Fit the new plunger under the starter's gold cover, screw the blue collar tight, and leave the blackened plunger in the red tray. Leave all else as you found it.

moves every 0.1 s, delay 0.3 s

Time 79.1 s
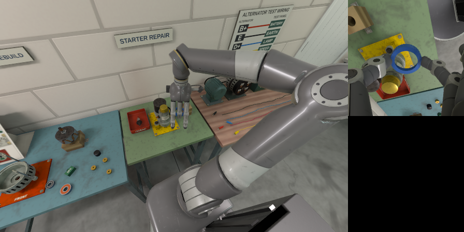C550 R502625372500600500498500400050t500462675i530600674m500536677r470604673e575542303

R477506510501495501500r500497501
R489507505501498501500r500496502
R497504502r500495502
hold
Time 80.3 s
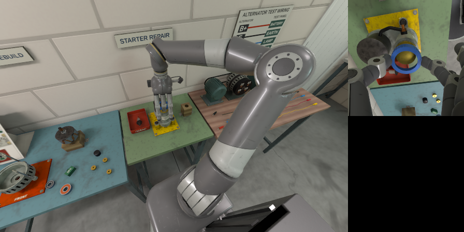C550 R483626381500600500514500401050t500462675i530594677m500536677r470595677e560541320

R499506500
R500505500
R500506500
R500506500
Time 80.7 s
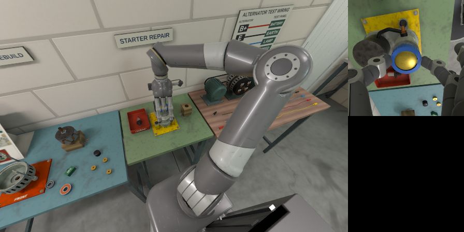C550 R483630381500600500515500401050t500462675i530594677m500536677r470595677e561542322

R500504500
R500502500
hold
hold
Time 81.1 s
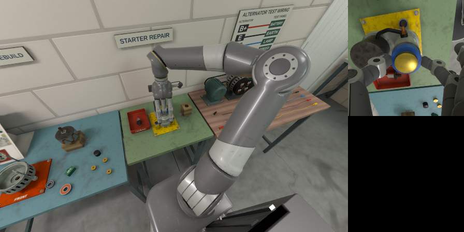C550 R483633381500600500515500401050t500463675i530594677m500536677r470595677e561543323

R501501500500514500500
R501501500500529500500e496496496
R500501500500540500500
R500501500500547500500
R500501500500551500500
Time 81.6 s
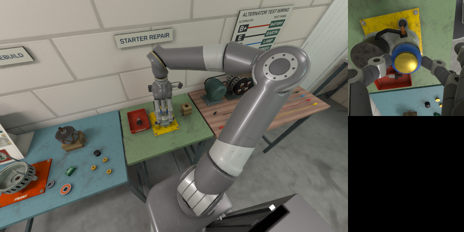C550 R483633381500600500506500400050t500463675i530594677m500536677r470595677e560543323

R500501500500552500500
R500501500500552500500e486488489
R500501499500551500500
R500501499500552501500
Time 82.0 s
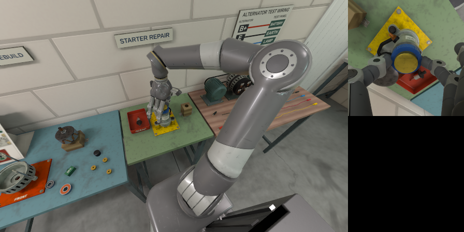C550 R483633381500600500442500418050t500463675i530594677m500536677r470595677e556538319

R500501500500554501500
R500501500500554500500
R500501500500554500500e479490488
R500501500500554501500
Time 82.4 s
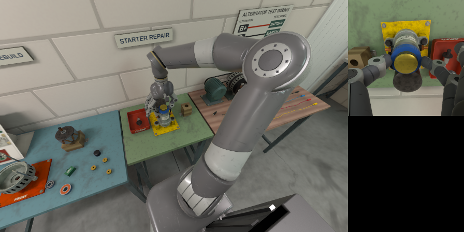C550 R483633381500600500401500485050t500463675i530594677m500536677r470595677e548532313

R500501500500554501500
R499501500500553500500
R499501500500552500500e484495493
R500501500500552500500
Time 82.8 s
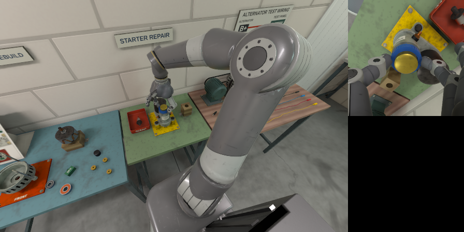C550 R483633381500600500423500563050t500463675i530594677m500536678r470595677e539527307

R500501500500552501500
R499501501500551500500
R500501501500550500500e493499498
R500501501500549500500
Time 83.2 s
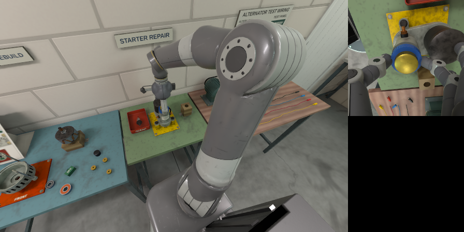C550 R483633381500600500493500600050t500463675i530594677m500536677r470595677e530525303

R500501500500549500500
R500501501500549500500
R500501501500549500500
R500501501500549500500
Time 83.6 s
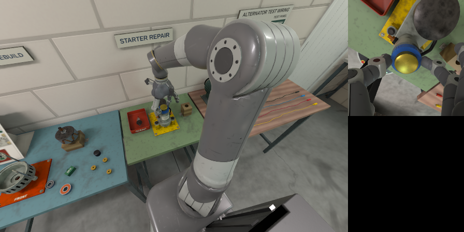C550 R483633381500600500565500576050t500463675i530594677m500536678r470595677e526524302

R500501500500549500500e498499499
R501501500500549500500
R501501500500550500500
R500501500500550499500
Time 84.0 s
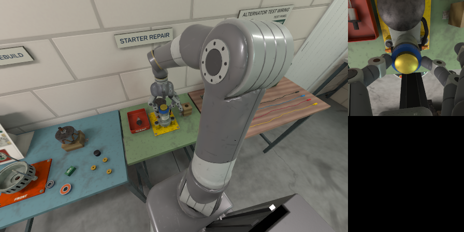C550 R483633381500600500599501511050t500463675i530594677m500536677r470595677e523523300

R501501500500546499500
R501501500500539500500
R501501500500528500500
R501501500500513500500
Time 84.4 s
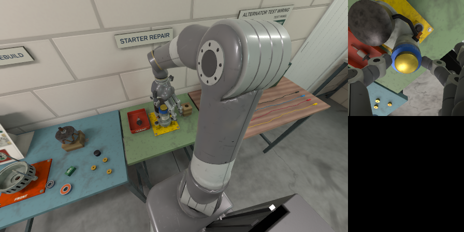C550 R483633381500600500579500439050t500463675i530594677m500536678r470595677e521523299

hold
hold
Rt500523494m500465489
R501501500500498500500t500509498m500486497
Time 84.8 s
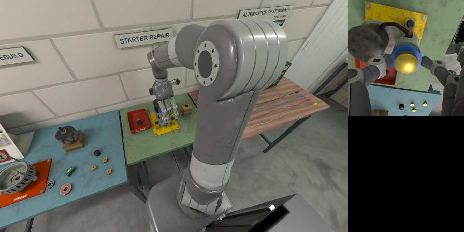C550 R483633381500600500547500412050t500463675i530594677m500536678r470595677e520523299

Rt500499500m500501500
R501501500500496500500t500498500m500502500
R500501500500490500500t500497500m500502500
R500501500500484500500t500496500m500503500
R500500500500476500500t500495500i500514493m500505500r500514493e505501503
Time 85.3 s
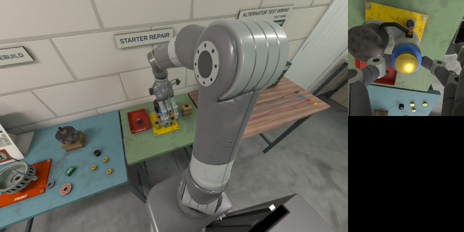C550 R483633381500600500548501412053t500461675i530594677m500537678r470595677e520523299

R500500500500468500500i500517491m500504500r500520488
R501500500500460500500i500521487r500520487
R499500499500454500500i500515490r500514490
R499500500500451500500i500513490r500511491
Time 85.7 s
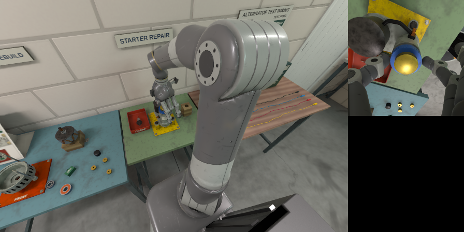C550 R483633381500600500567500426060t500457675i530597675m500541678r470598675e521523299

R500500500500451500500r500507494
R501500500500451500500i500504496r500505496e507501503
R500500500500450500500i500502498
R500500500500451500500i500502498
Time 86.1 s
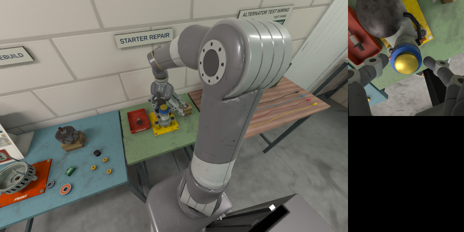C550 R483633381500600500599500485065t500455675i530620661m500543678r470619661e522523300

R500500500500451500500i500505496
R500500500500451500500e509502503
R500500500500450500500i500502498
R501500500500449500500
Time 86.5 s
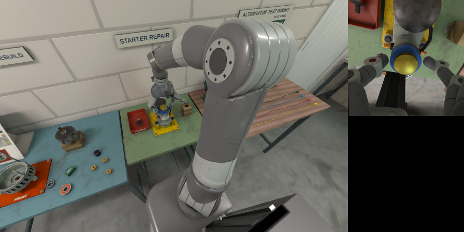C550 R483633381500600500582500557065t500455675i530621660m500543678r470625657e525523301

R500500500500449500500e512503505
R500500500500449500500
R501500500500448500500e516504508
R500500499500447500500
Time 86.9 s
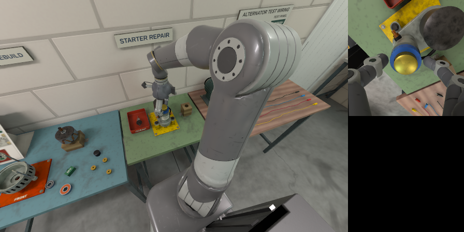C550 R483633381500600500518500598065t500455675i530625657m500543678r470625657e528524302

R500500500500447500500
R500500500500447500500e521509513
R500500500500446500500
R500501500500446500500
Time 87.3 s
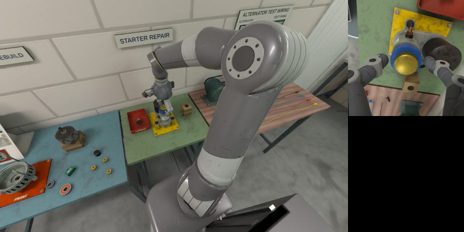C550 R483633381500600500441500581065t500455675i530625657m500543678r470625657e535526306

R500501500500446499500
R500500500500446499500e521515515
R500500500500447500500
R500500501500448500500
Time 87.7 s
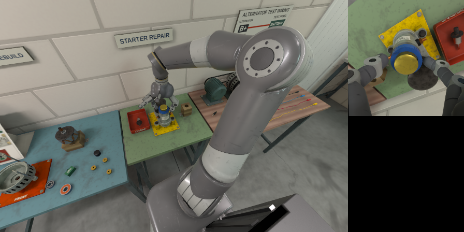C550 R483634381499600500401499511065t500455675i530625657m500543678r470625657e545530311

R500500500500448500500
R499500500500448499500
R500500500500449499500
R500501500500454500500e513513512
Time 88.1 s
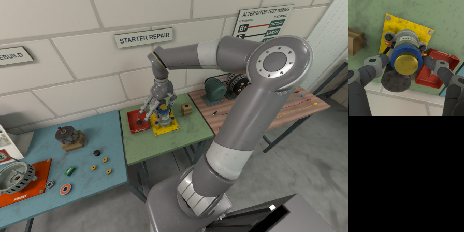C550 R483633381500600500424500435065t500455675i530625657m500543678r470625657e554536317

R500501500500461500500
R501500500500474500500
hold
hold
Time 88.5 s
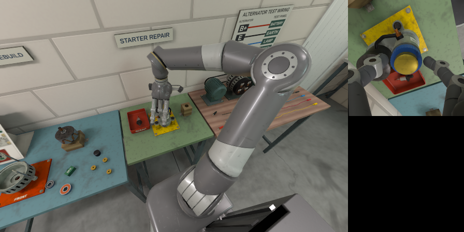C550 R483633381500600500491500400065t500455675i530625657m500543678r470625657e560542322

hold
R499500500500500500500t500505500m500495500
Rt500507501m500493501
R500500500t500508499i500497503m500488498r500498501
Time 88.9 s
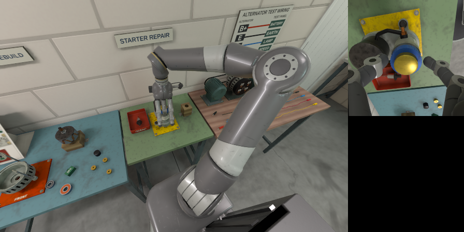C550 R483634381500600500514500401065t500455675i530625657m500543678r470625657e561544323

Rt500503500i500499500m500497500r500500499
Rt500505499i500499501m500491498r500500499
Rt500517496i500497502m500473493r500496504
Rt500528492i500496504m500458484r500495504
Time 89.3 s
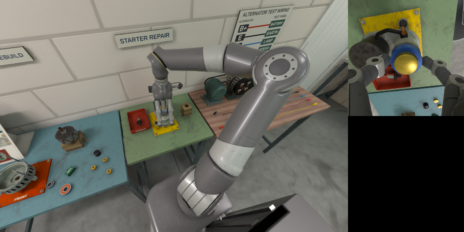C550 R483634381500600500515500401055t500460676i530624657m500538678r470624658e561544323

Rt500531490i500493506m500455481r500492506
R500500500500503500500t500531490i500493505m500454481r500492506
R500500500500515500500i500493505r500492505
R500500500500529500500t500530490i500493505m500455482r500492505
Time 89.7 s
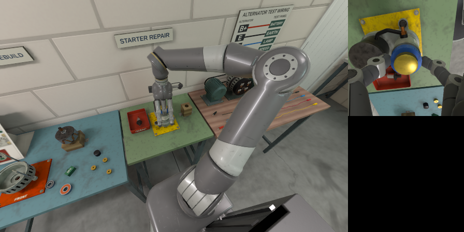C550 R483634381500600500514500401051t500462675i530618663m500536678r470621660e561544324

R500500500500540500500t500529491i500493505m500456483r500492505
R500500500500547500500i500495503r500493504e490490492
R500500500500550500500i500499500r500493504
R500500500500551500500m500457483r500493504
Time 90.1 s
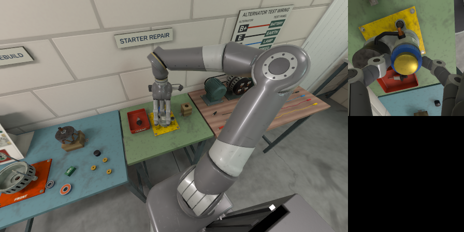C550 R483634381500600500498500400050t500462675i530611668m500536678r470611667e560542322

R500500500500551500500
R500500500500552500500t500528491i500506496r500495503
R500500500500553500500r500495503
R500500500500553500500e482489488
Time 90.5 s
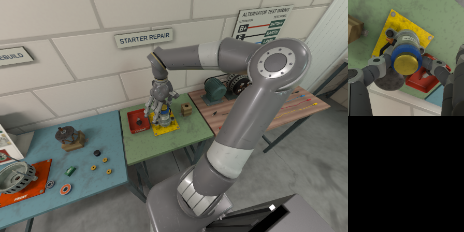C550 R483634381500600500426500433050t500462675i530602674m500536678r470602672e554537318

R500500500500554500500
R500500500500554500500
R500500500500554500500
R500500500500554500500e482492489
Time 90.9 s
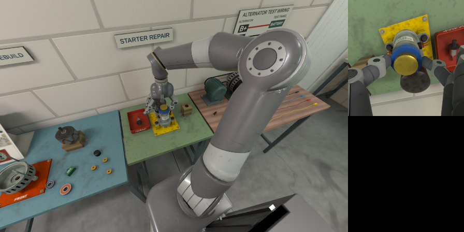C550 R483634381500600500400500508050t500462675i530602674m500536678r470596676e546531312

R500500500500553500500
R500500500500552500500
R500500500500551500500e486496492
R500500501500551500500
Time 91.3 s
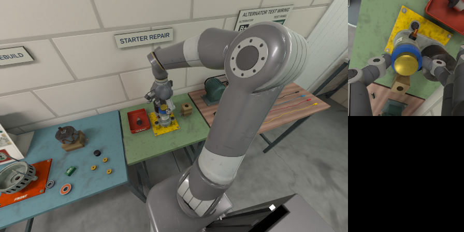C550 R483634381500600500439500579050t500462675i530603674m500536678r470595676e536526307

R500500501500551500500
R500500500501550500500e491497495
R500500500500550500500
R500500501500549500500
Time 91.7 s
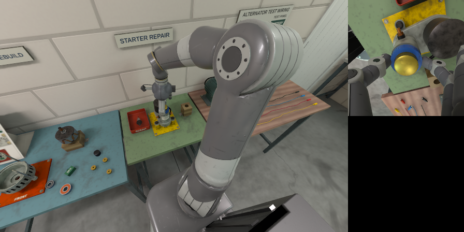C550 R483634381500600500514500599050t500462675i530603674m500536678r470595676e529524303

R500500501500549500500
R500500500500549500500
R501500500500549500500
R501500500500549500500e497500498
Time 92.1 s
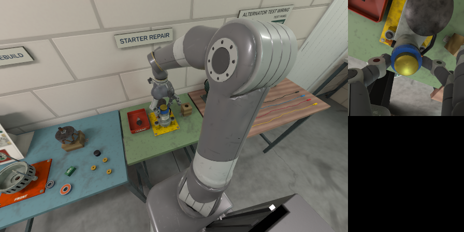C550 R483634381500600500579500561050t500462675i530603674m500536678r470595676e525524302

R500500500500550500500
R500500500500549500500
R500500500500549500500
R501500500500546500500
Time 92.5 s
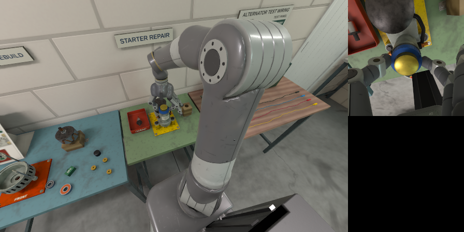C550 R483634381500600500600500499050t500462675i530603674m500536678r470595676e523523300

R501500500500539500500
R500500500500526500500
R500500500500511500500
hold
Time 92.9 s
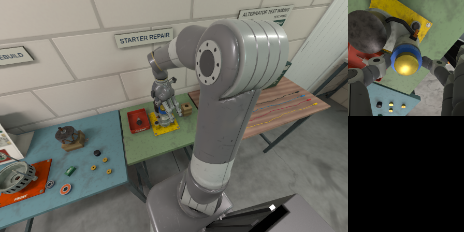C550 R483634381500600500566500425050t500462675i530603674m500536678r470595676e521523300

hold
Rt500521494i500504497m500467489
R500500500500499500500t500507499i500502499m500488498
R500500500500498500500t500499500i500501500m500501500
R500500500500496500500t500498500m500502500
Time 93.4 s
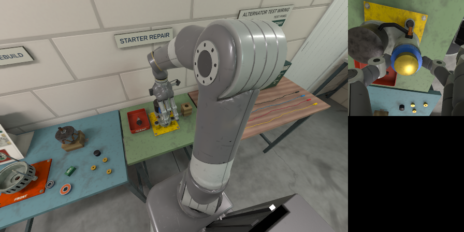C550 R483634381500600500547500412050t500462675i530603674m500536678r470595676e520523299

R500500500500491500500t500497500m500502500
R500500500500485500500t500496500i500499500m500503500
R500500500500476500500t500495500i500511493m500505500r500514492e505500501
R501500500500468500500i500514491m500504500r500517491
